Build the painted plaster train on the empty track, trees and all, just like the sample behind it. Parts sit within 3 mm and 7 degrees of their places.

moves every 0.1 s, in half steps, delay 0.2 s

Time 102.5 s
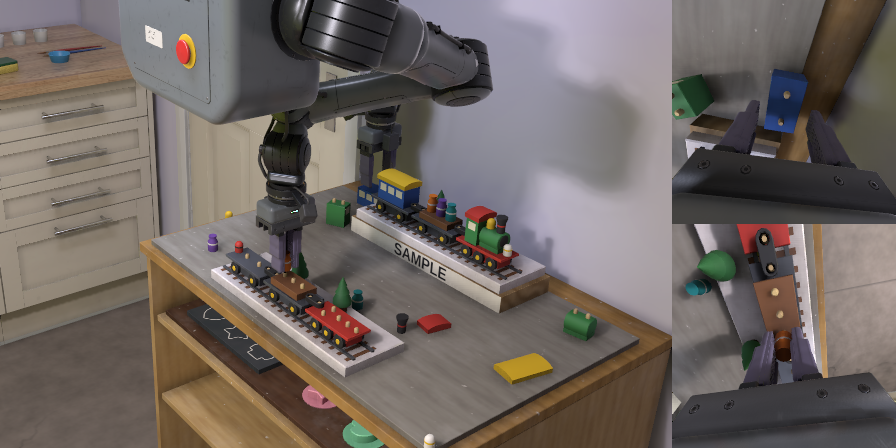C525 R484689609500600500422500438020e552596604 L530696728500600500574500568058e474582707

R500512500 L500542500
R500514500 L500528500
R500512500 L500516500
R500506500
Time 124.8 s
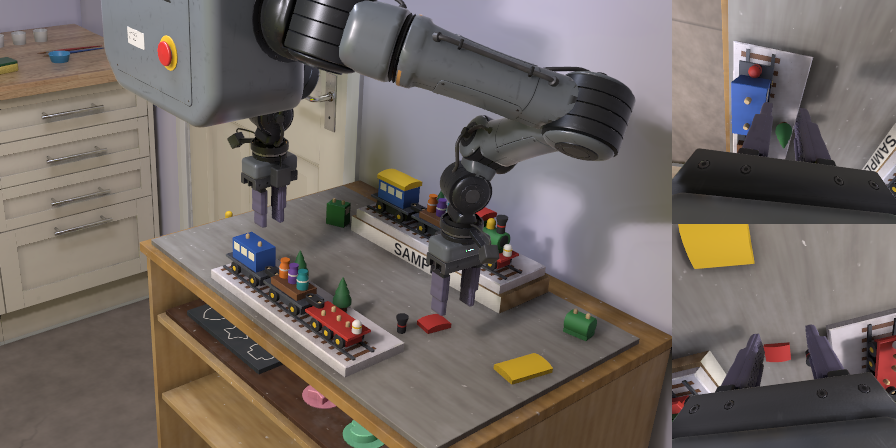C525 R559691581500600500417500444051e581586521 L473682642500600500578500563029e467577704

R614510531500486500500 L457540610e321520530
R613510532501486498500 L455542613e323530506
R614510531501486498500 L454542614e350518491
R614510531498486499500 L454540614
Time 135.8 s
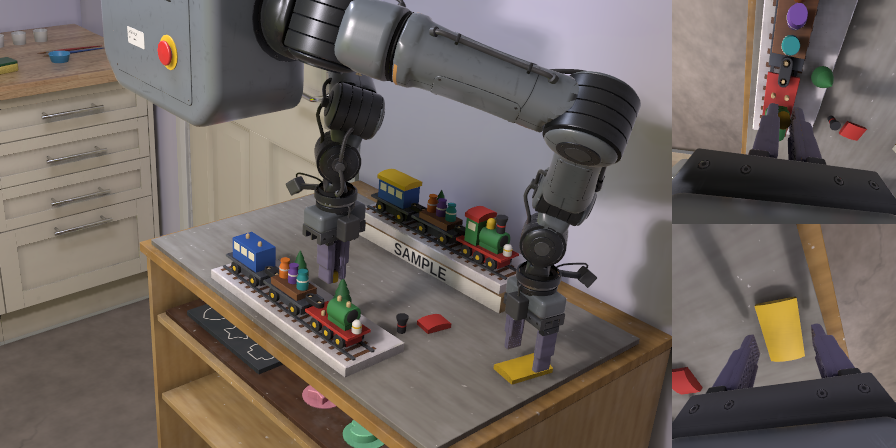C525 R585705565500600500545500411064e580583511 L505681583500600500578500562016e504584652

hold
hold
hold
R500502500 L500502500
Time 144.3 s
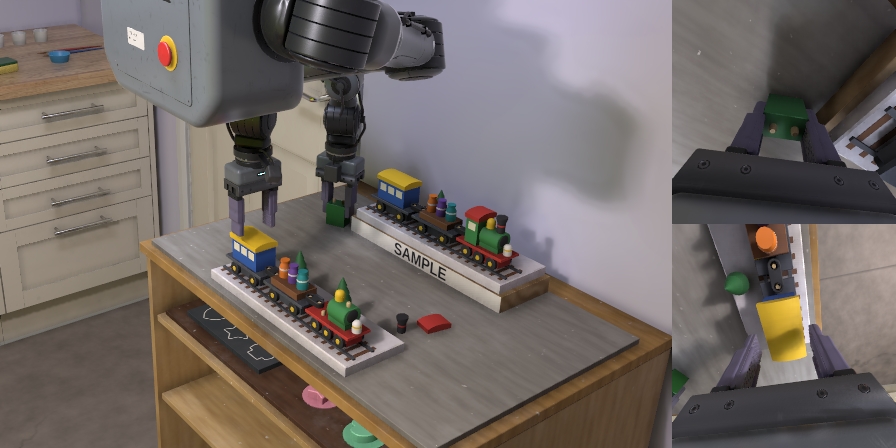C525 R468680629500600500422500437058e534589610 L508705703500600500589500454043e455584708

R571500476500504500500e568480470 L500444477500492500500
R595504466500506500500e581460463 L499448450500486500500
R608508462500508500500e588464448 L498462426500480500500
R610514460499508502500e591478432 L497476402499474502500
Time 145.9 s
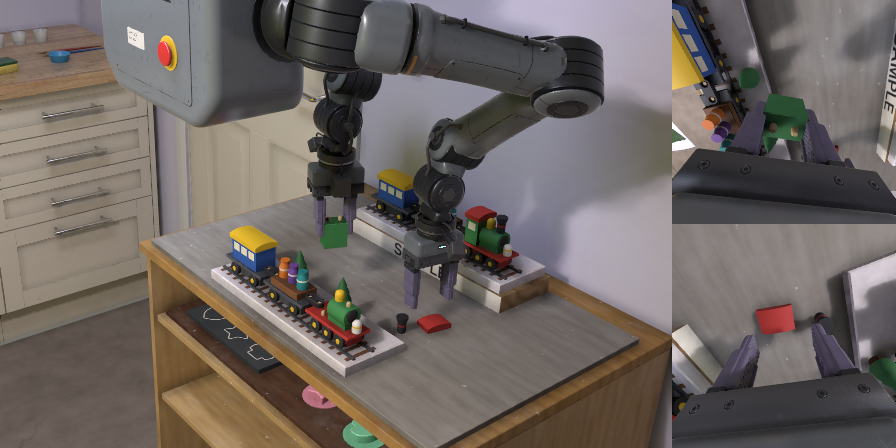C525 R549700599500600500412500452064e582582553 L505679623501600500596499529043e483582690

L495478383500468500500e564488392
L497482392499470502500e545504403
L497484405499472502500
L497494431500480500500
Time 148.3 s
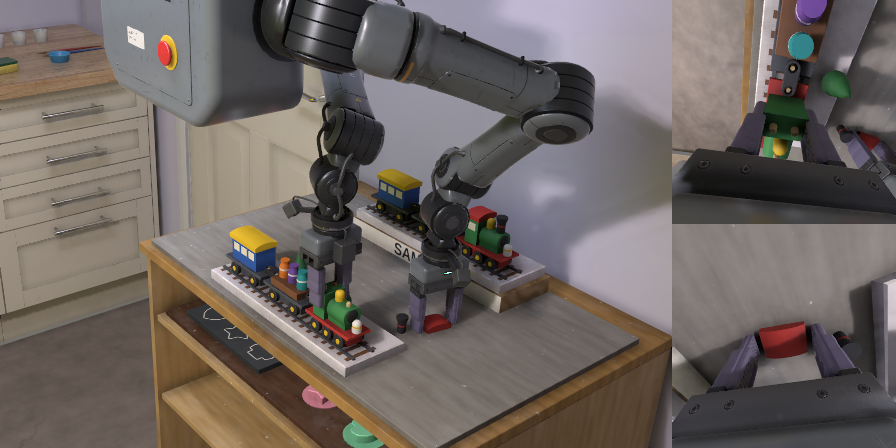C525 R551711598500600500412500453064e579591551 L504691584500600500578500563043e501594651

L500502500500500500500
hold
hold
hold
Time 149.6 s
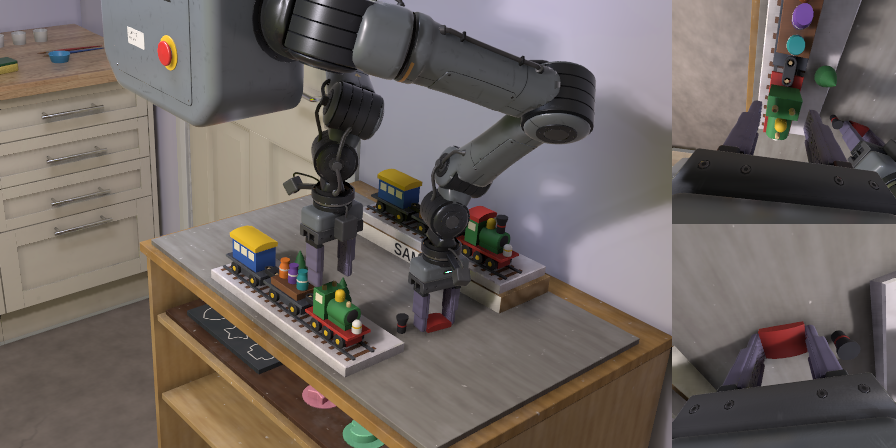C525 R551710598500600500412500453049e580591551 L504680584500600500578500563052e503587653

R459440487500496500500 L466500580
R438444481500492500500e505476507 L455498600
R419446476500490500500e499484520 L450496609
R406440470499490502500e496488530 L450496612
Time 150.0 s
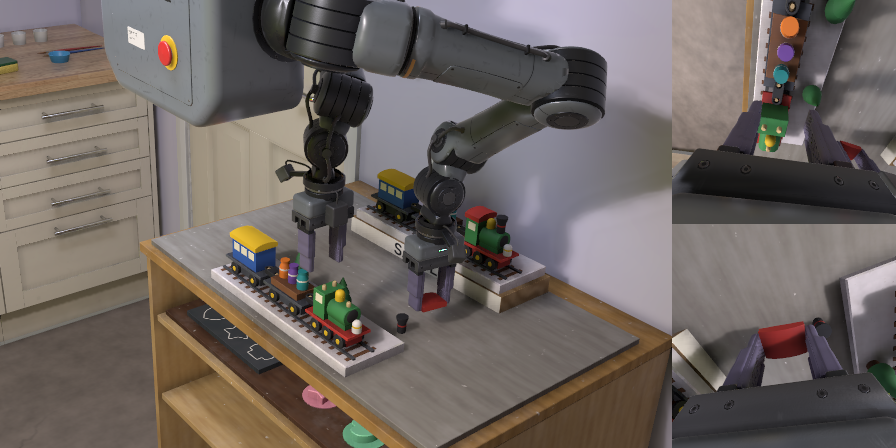C525 R546698597500600500413500451049e582584549 L499679596500600500578500563052e501582663

R402438469499490502500e492490545 L450498612
R402442469500490500500 L449498613e402490608
R406460470500490500500 L449498613e386486606
R412480472497490500500 L446498614e376474592
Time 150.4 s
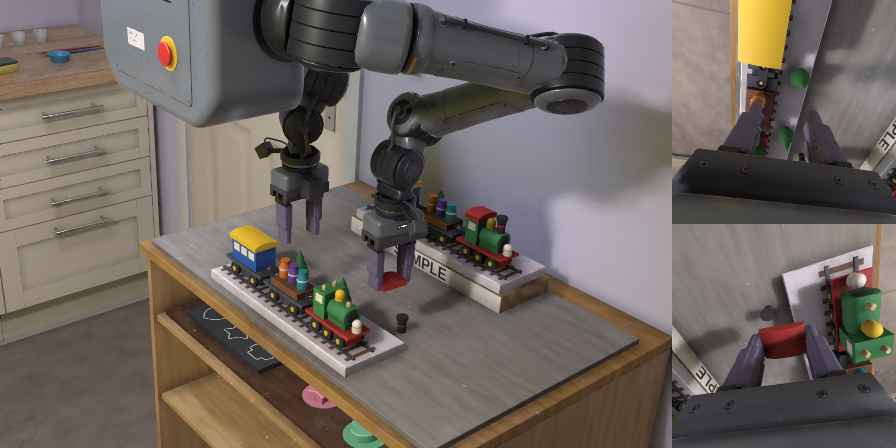C525 R526685591500600500417500445049e582581555 L488678620500600500578500563052e487577687

R430498479497492500500 L449496613e366466579
R449506484500494500500 L449496613e353464566
R472508490 L450498612e345466552
R488508496 L452498610e341472533
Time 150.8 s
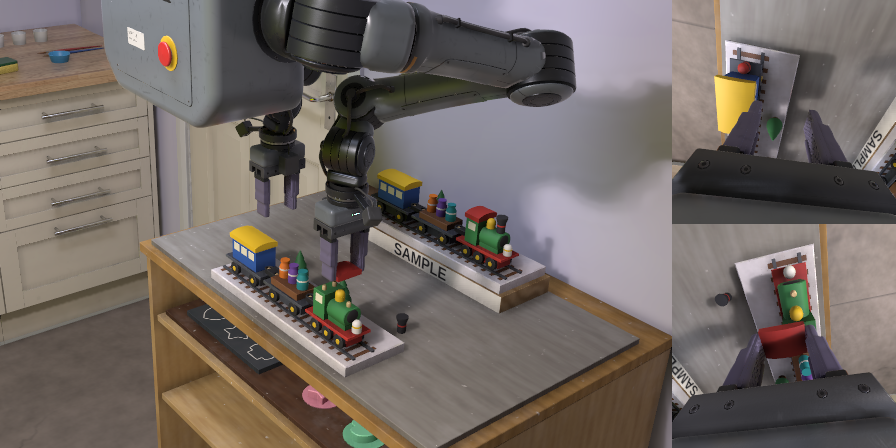C525 R507679585500600500421500439049e575585571 L477677646500600500578500563052e460572709

R497506500 L458498600e341494518
L462498585e356516499
L471500561e398518492
L484500539
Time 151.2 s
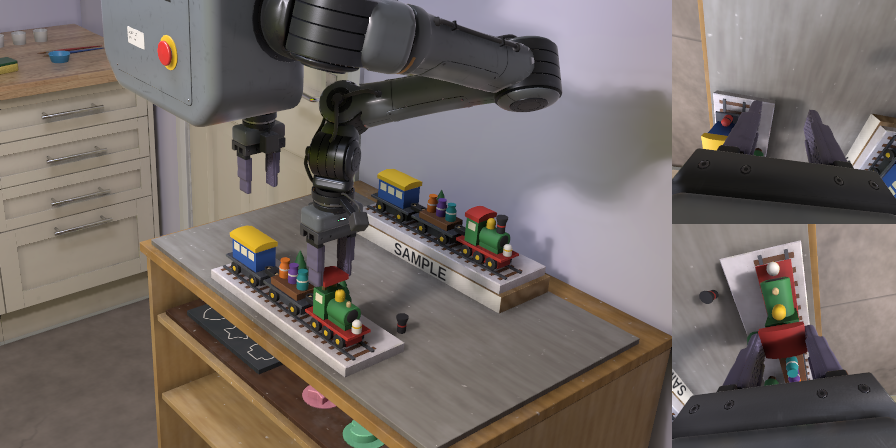C525 R503681584500600500422500438049e572588574 L467677670500600500578500563052e424567717

L493498518
hold
hold
hold
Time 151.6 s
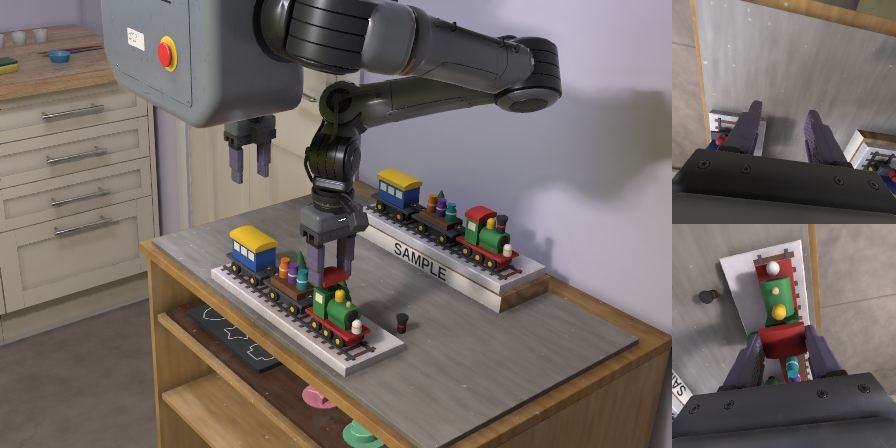C525 R503681584500600500422500438049e572588574 L462676680500600500578500563052e409569715

R500504500
R499510502
R499512502
R502512501
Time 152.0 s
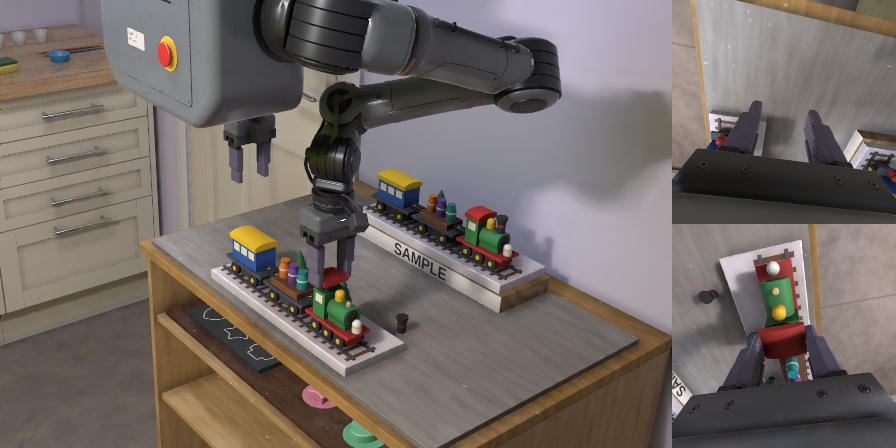C525 R503681584500600500422500438049e572588574 L462676680500600500578500563052e409569715

R502514501
R500512500
R500508500
hold
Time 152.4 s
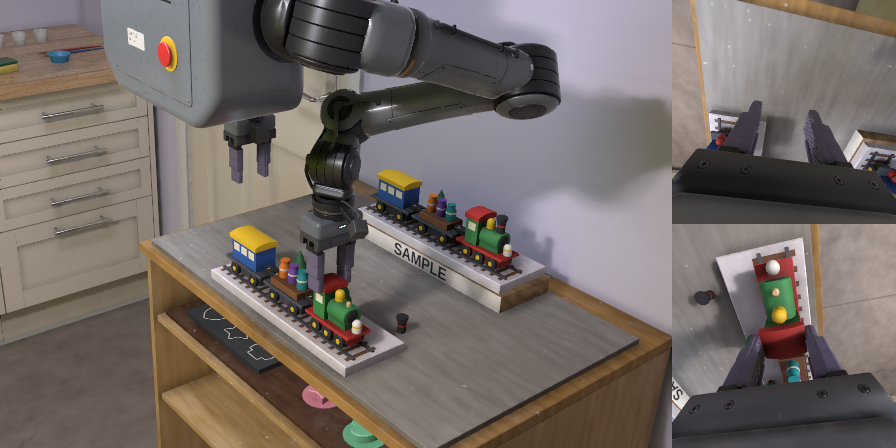C525 R503685584500600500422500438049e572590573 L462676679500600500578500563052e410569715

hold
R500500500
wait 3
R500500500500500500510
R500500500500500500509
hold
hold
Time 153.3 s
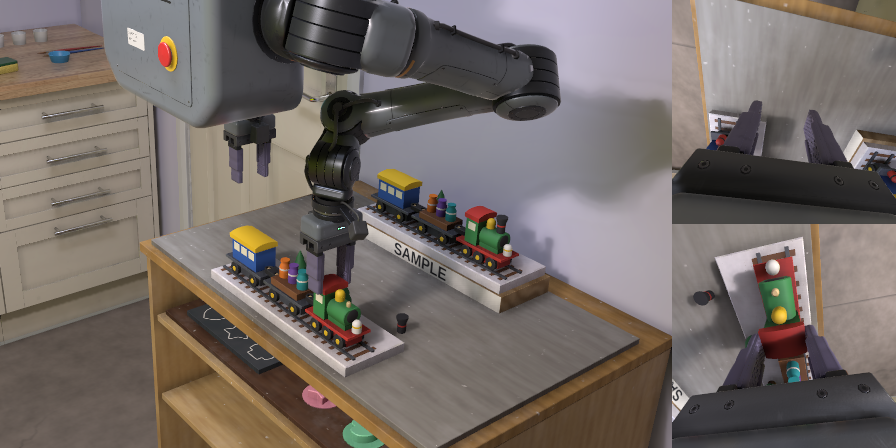C525 R503685584500600500422500438049e572591573 L462676679500600500578500563052e410569715

hold
hold
R500496500
R500488500
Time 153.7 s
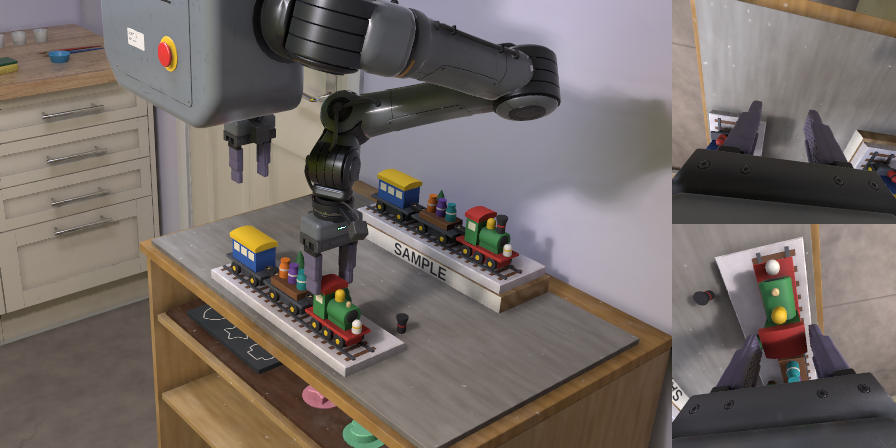C525 R503685584500600500422500438058e572591573 L462676679500600500578500563052e410569715

R500478500
R500468500e500472516
R503468500500500500478e502460520
R509482502e506472505
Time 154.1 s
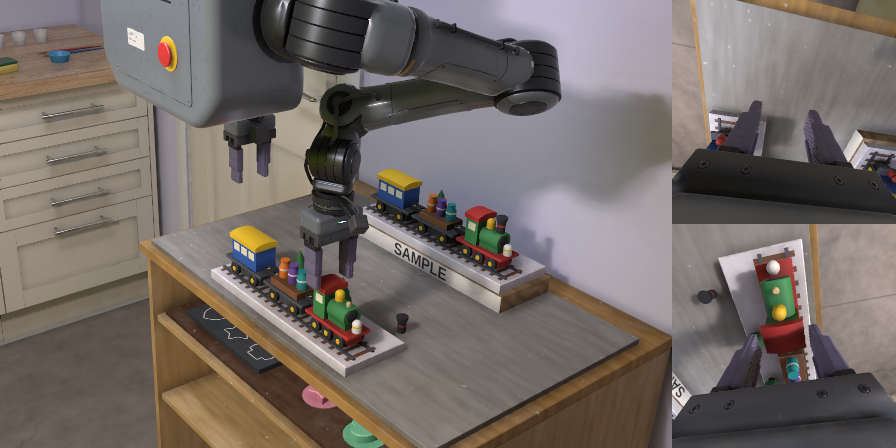C525 R503681584500600500422500438058e572589574 L462676679500600500578500563052e410569715

R521494506
R540500512
R563502518
R582504523
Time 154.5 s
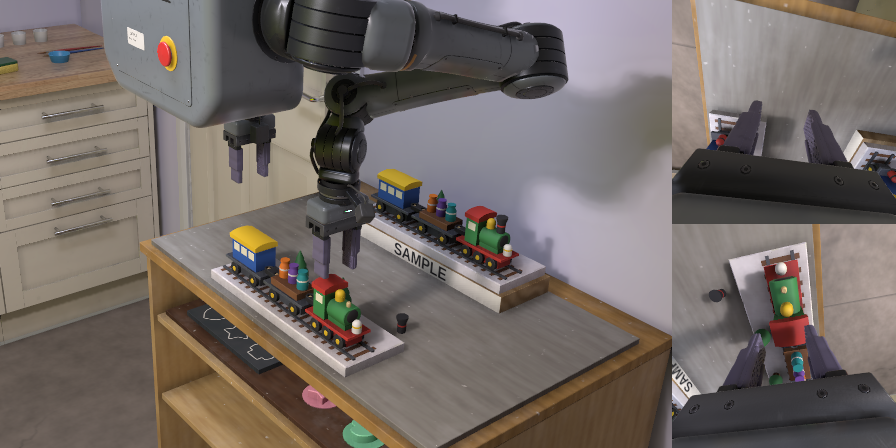C525 R507677585500600500422500438042e574583574 L462676679500600500578500563052e410569715

R591516525
R588546525e520496437
R576574521
R555586514
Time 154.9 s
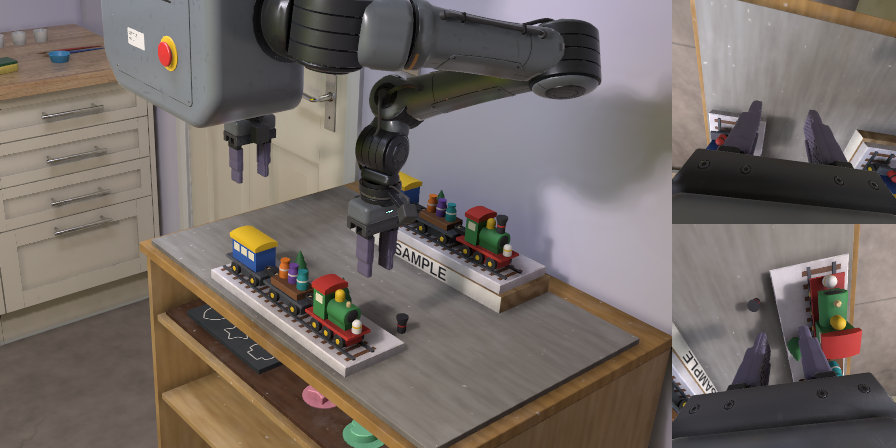C525 R525681590500600500422500438036e581578559 L462676679500600500578500563052e409569715

R535578508
R516554505
R503530503
R500512500
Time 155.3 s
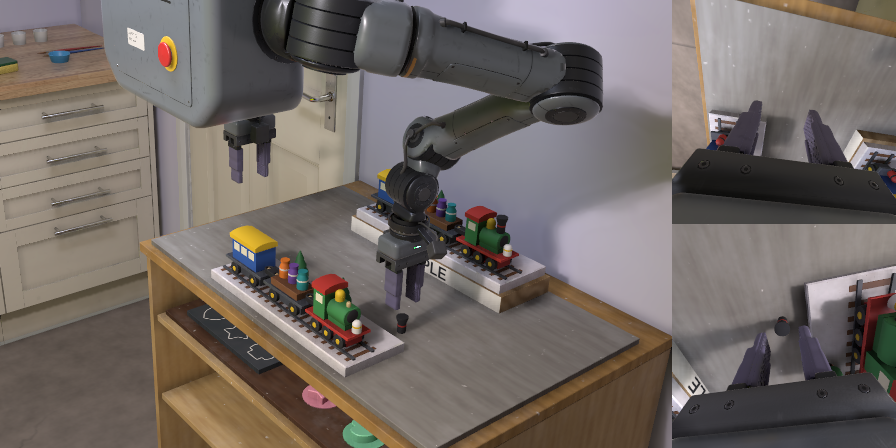C525 R536698593500600500422500438036e582584552 L462676679500600500578500563052e409569715

hold
hold
hold
R499514502
R499526502
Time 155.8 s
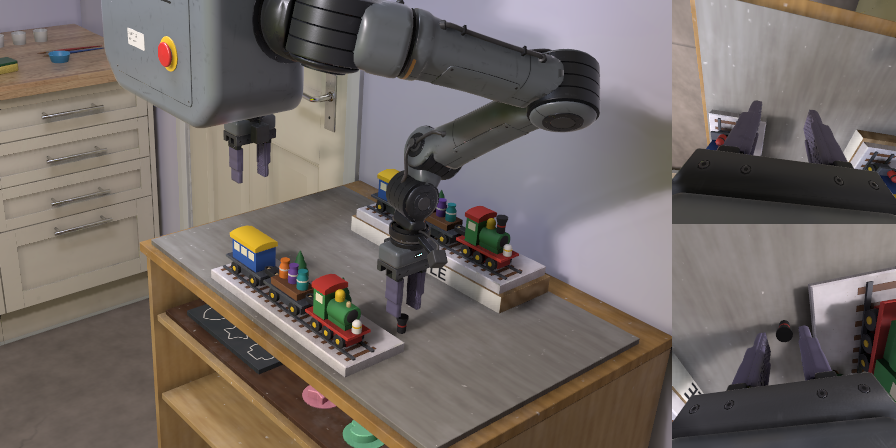C525 R536700593500600500422500438036e581587552 L462676679500600500578500563052e410569715

R500532500e492532488
R500530500e493530487
R500524500e494520495
R502514501500500500479
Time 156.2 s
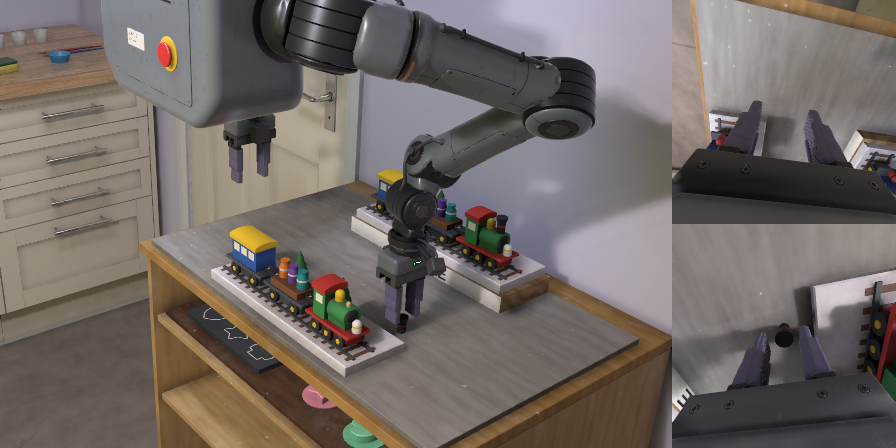C525 R536705593500600500422500438036e580591551 L462676680500600500578500563052e410569715

R500506500
hold
R500500500
hold
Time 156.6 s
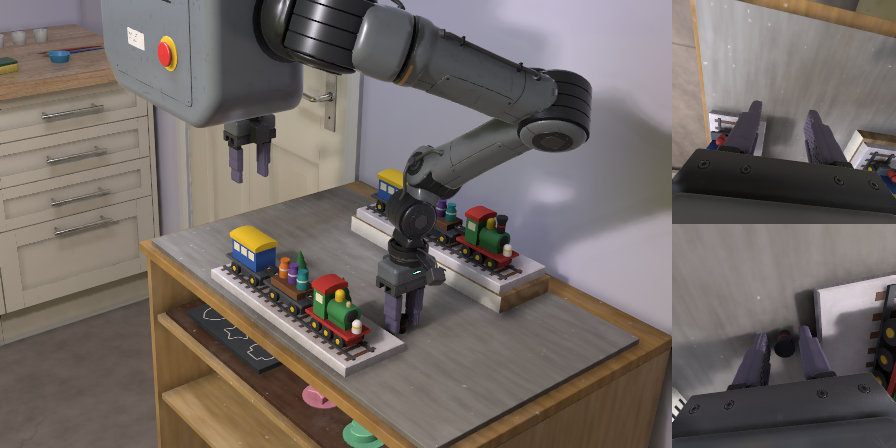C525 R536709593500600500422500438036e579594551 L462676679500600500578500563052e410569715

hold
R500498500
R498486499500500500493
R494468495500500500504
R483438486
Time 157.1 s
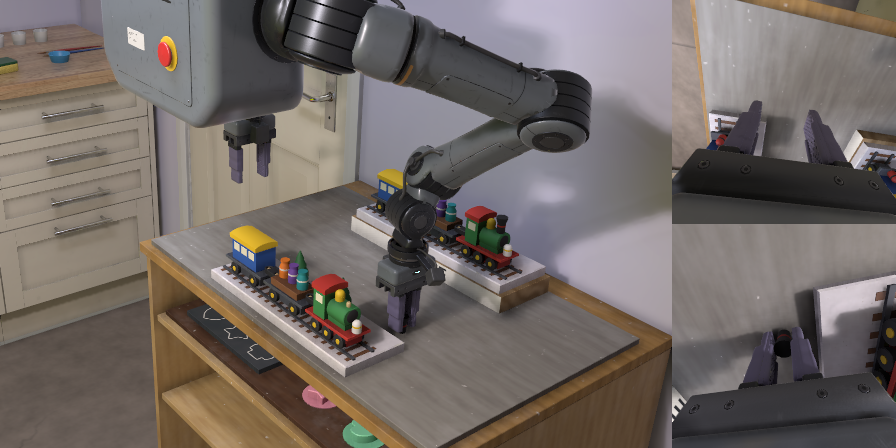C525 R536709593500600500422500438021e579594551 L462676679500600500578500563052e410569715

R469412475e516458490
R450406460e513458500
R435412447e507468511
R429426442e500482523
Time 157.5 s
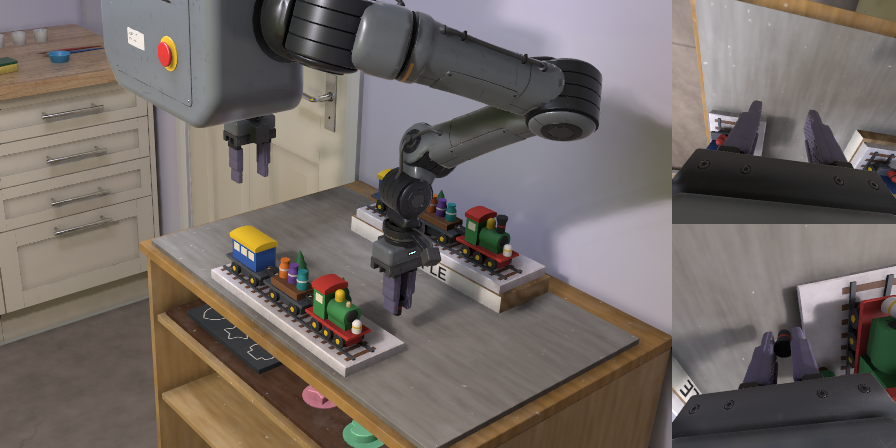C525 R532696590500600500422500438021e581588548 L462676679500600500578500563052e409569715

R433442446e494494536
R444468455
R460494467
R477506481
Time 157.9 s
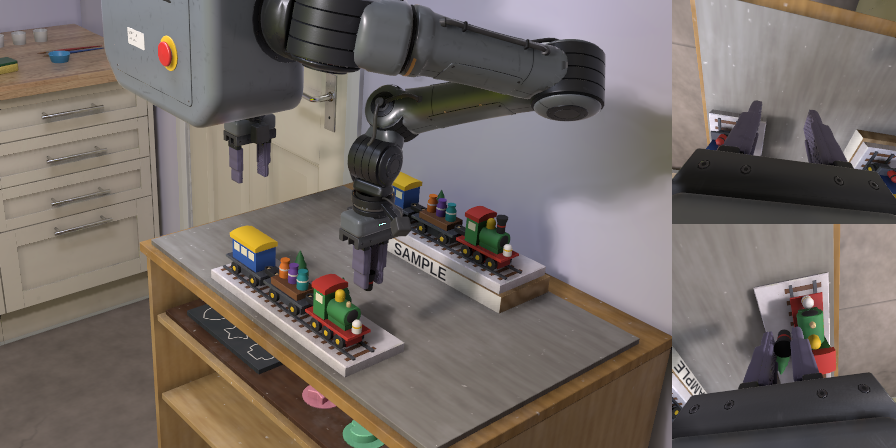C525 R519680580500600500422500438021e582583553 L462676679500600500578500563052e410569715

R489508494
R497504497
hold
hold
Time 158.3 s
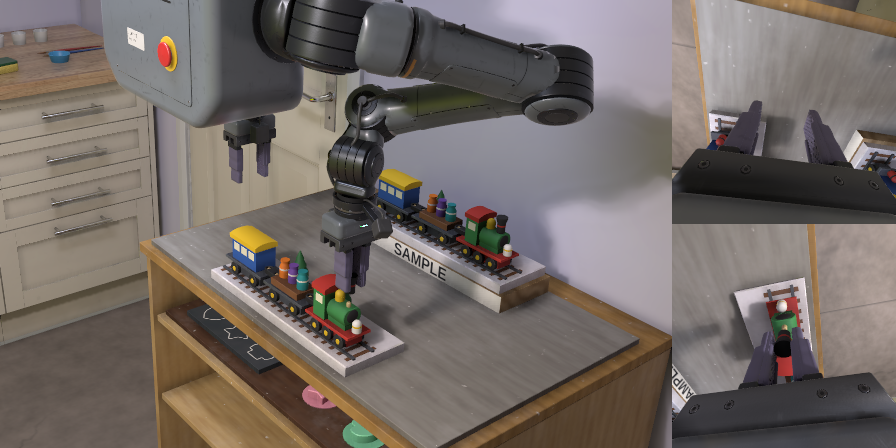C525 R512679574500600500422500438021e580587557 L462676679500600500578500563052e410569715

hold
R502510501
R502518501
R499518502
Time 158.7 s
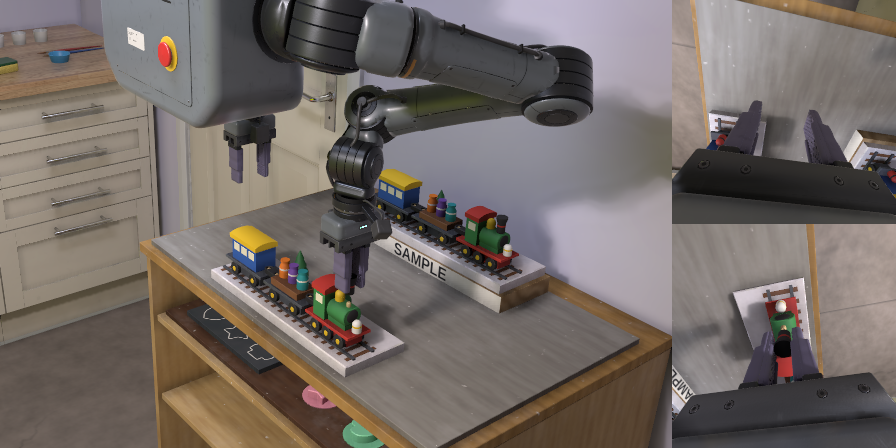C525 R512679574500600500422500438021e580587557 L462676679500600500578500563052e410569715

R499514502
R499514502
R500514500
R500514500
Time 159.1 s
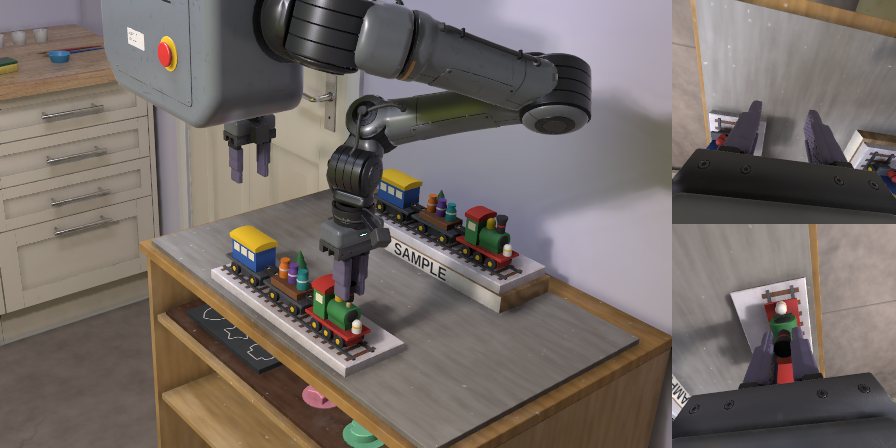C525 R511683574500600500422500438021e579589556 L462676679500600500578500563052e410569715

R502512501
hold
R500504500
hold
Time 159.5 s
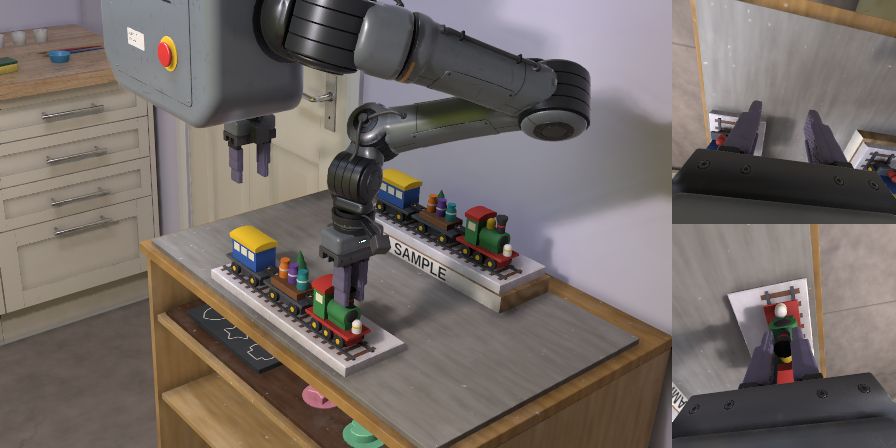C525 R511685574500600500422500438021e579591554 L462676679500600500578500563052e410569715

hold
R500500500
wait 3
R500500500500500500510
R500500500500500500509
hold
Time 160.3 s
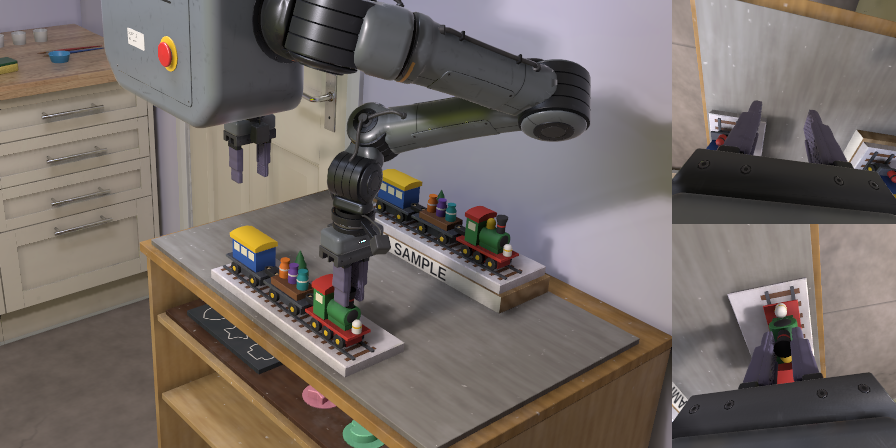C525 R511685574500600500422500438021e579591554 L462676679500600500578500563052e410569715

hold
hold
R500492500
R500482500
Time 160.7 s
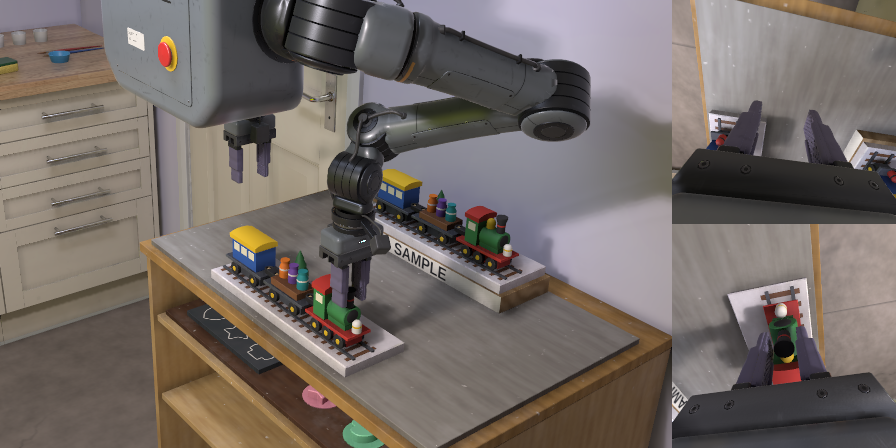C525 R511685574500600500422500438030e579591554 L462676679500600500578500563052e410569715

R502468501
R502456501500500500540
R506464499500500500540
R513482497500500500540
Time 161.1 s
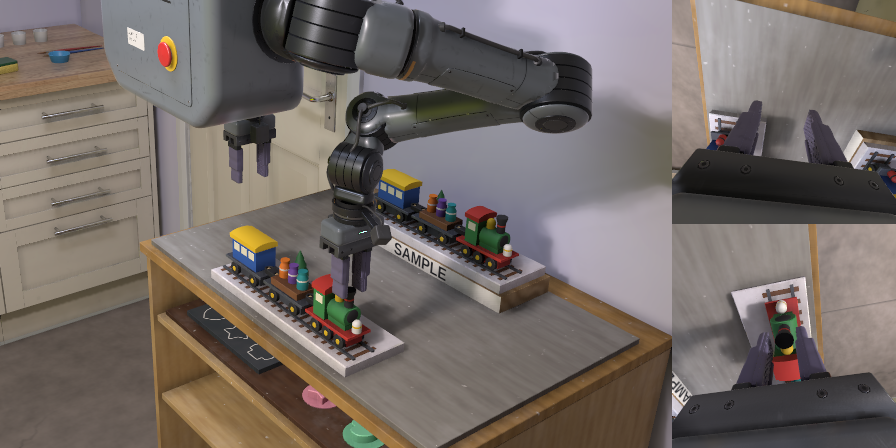C525 R512680574500600500422500438030e579589555 L462676679500600500578500563052e410569715

R533494491500500500540
R557498484500500500540
R580500478500500500540
R597502476500500500527
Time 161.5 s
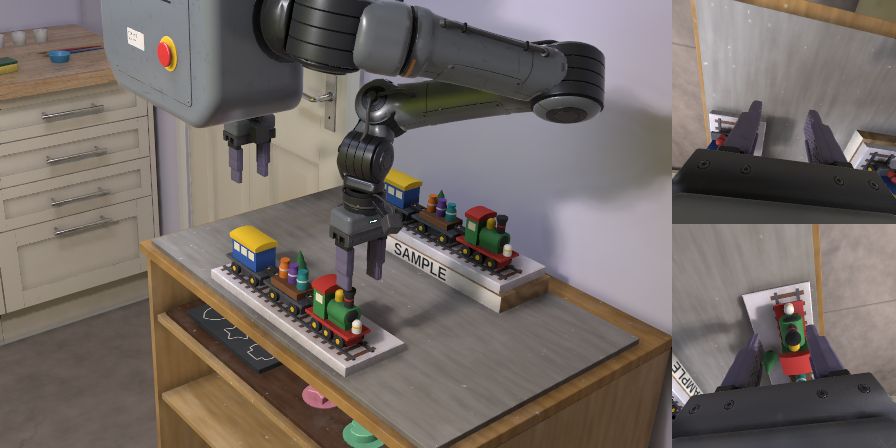C525 R517676573500600500422500438059e582584551 L462676680500600500578500563052e409569715

R607502473e497452361
R607500473
R597500476
R582500479
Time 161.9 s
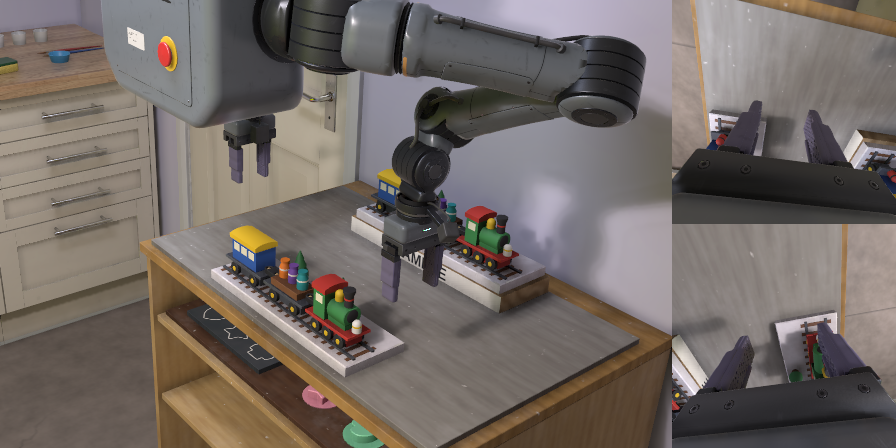C525 R539676567500600500422500438085e584575521 L462676679500600500578500563052e409569715

R558500485
R536500491
R518500497
R506500499
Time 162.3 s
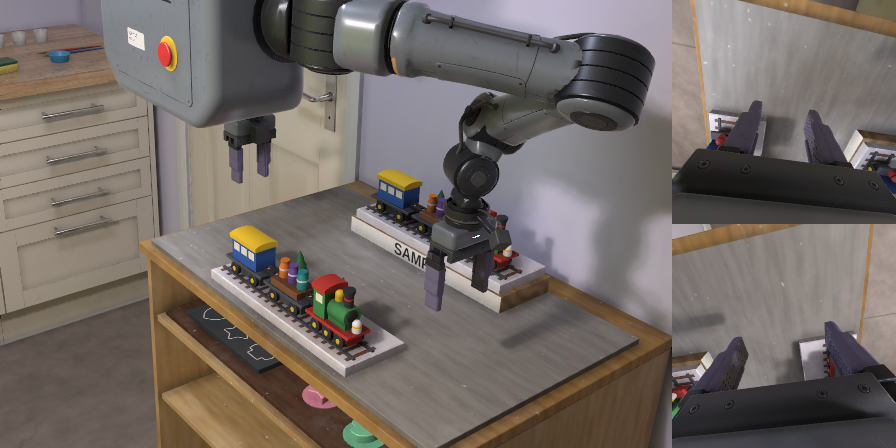C525 R555676563499600500422500438094e579570504 L462676679500600500578500563052e409569715

hold
hold
hold
hold
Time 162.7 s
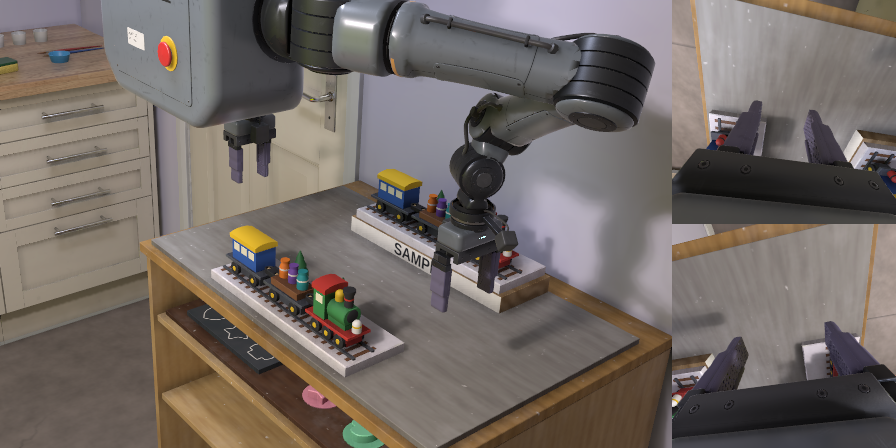C525 R556676562500600500422500438094e579570503 L462676679500600500578500563052e410569715

hold
hold
hold
hold
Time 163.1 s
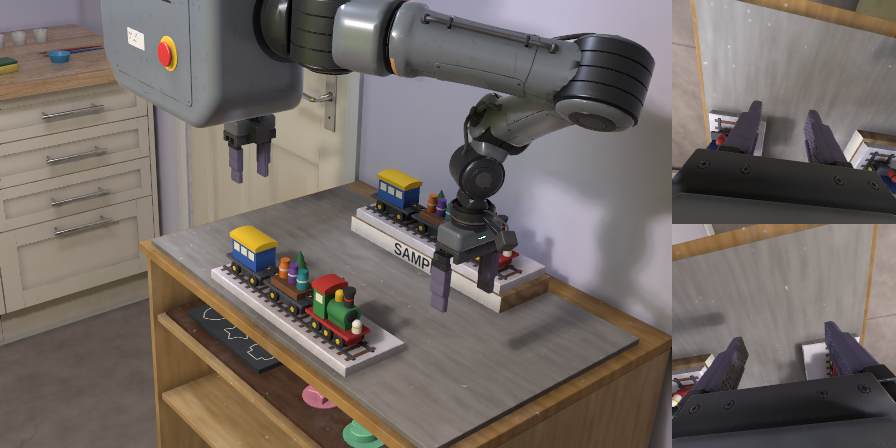C525 R556676562500600500422500438094e579570503 L462676679500600500578500563052e410569715

hold
hold
hold
hold
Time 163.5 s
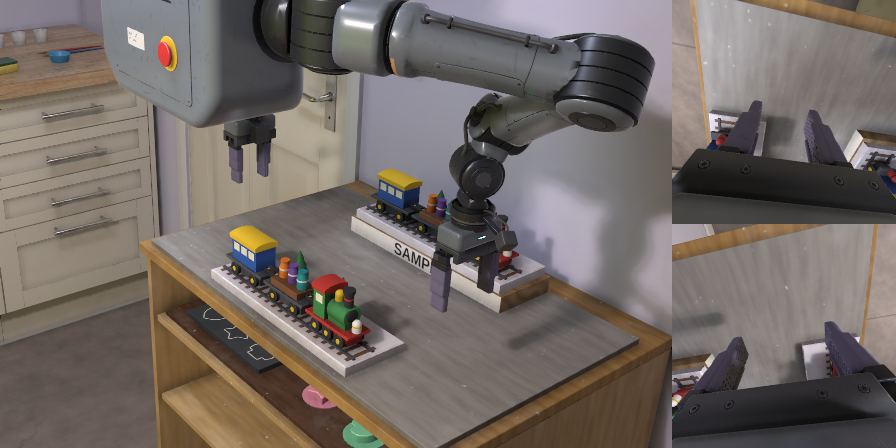C525 R556676562500600500422500438094e579570503 L462676679500600500578500563052e410569715

done
